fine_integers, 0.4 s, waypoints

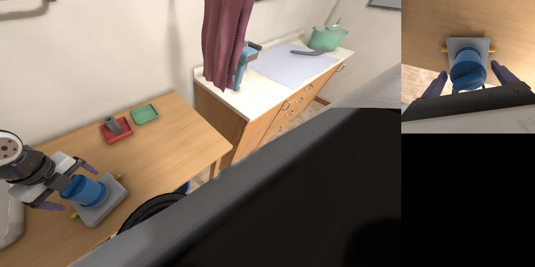R 530 215 142, 0 0 -100, 58 -82 0, 101. Base. Camera 234 -39 562, 53 -32 -79, -52 -85 0
53011,21509,14235,29939,9481,-32,10143,0,0,0

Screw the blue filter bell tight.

52964,21561,21909,29933,9513,-24,10843,-4,2,0
